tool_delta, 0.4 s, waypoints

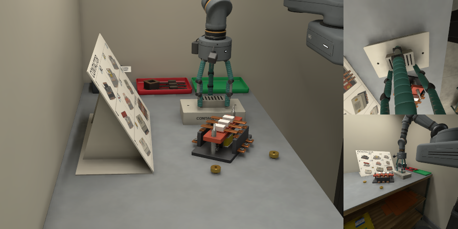R 135 514 1471, 0 100 0, 83 0 56, 82. Base. Camera 1427, 0 36 93, 100 -1 0

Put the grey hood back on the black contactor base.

R500501500500500500473
